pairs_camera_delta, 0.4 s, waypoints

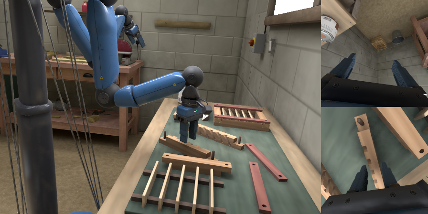R 101 111 937, -4 95 30, -74 17 -65, 37. L -142 -402 1615, 36 62 70, -65 -37 66, 94. Base. Camera 1388, 6 -95 -30

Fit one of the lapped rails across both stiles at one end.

R: position x=+3 y=+0 z=-20 rotation rx=+2.2 ry=+24.3 rz=+6.5 grip=+13 | L: position x=+0 y=+0 z=+0 | base forward=+0 left=+0 turn_left=+0.0
